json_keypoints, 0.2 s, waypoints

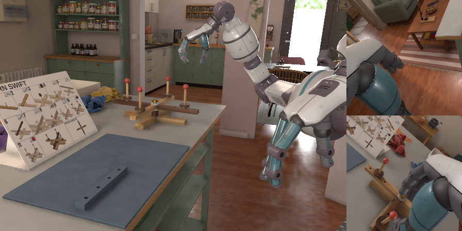R 293 -760 1170, 3 -2 -100, 84 -54 4, 50, tips 22 23 153, 34 93 155, 9 93 154. L 585 138 1089, 0 0 -100, -100 0 0, 119, tips 21 14 152, 30 -130 154, 6 -130 154. Base. Camera 1025 494 1331, -43 -86 -28, -90 44 3
{"right": {"points": [289.2, -758.4, 1289.7, 263.9, -741.3, 1168.5, 322.6, -779.4, 1171.0], "thumb": [21.6, 22.7, 153.0], "index": [33.7, 93.0, 154.8], "middle": [8.9, 93.1, 154.3]}, "left": {"points": [585.2, 138.0, 1209.3, 515.6, 138.0, 1089.3, 654.6, 138.0, 1089.2], "thumb": [21.5, 13.6, 151.9], "index": [29.9, -129.6, 153.6], "middle": [5.8, -130.1, 154.5]}, "base": [0.0, 0.0, 0.000]}

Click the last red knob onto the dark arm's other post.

{"done": true}
